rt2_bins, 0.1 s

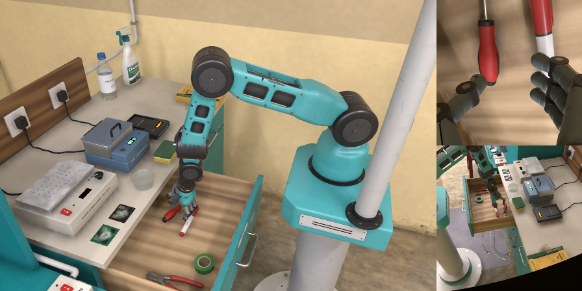R 482 136 61, 26 -4 -97, -95 19 -26, 41, tips 0 -29 122, 19 26 123, 0 27 123, -19 26 123. Camera 84 858 921, 27 -76 -59, -94 -34 0

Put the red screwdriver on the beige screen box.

0 129 128 128 128 128 128 158 128 128 128 128 128 128 128 128 128 128 128 128
